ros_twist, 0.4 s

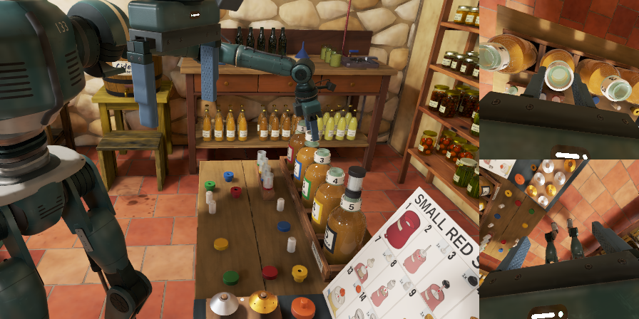R 526 -69 508, 0 0 -100, 0 -100 0, 110. L 479 632 211, 20 17 -97, 61 -79 -1, 45. Base. Camera 813 -419 655, -44 77 -45, 86 51 3

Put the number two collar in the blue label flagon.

right_twist: {linear: {x: 0.000, y: 0.000, z: 0.000}, angular: {x: 0.00, y: 0.00, z: 0.00}}
right_gripper: {position: 0.110}
left_twist: {linear: {x: 0.001, y: -0.002, z: -0.035}, angular: {x: 0.00, y: 0.00, z: 0.00}}
left_gripper: {position: 0.043}
cmd_vel: {linear: {x: 0.000, y: 0.000}, angular: {z: 0.000}}
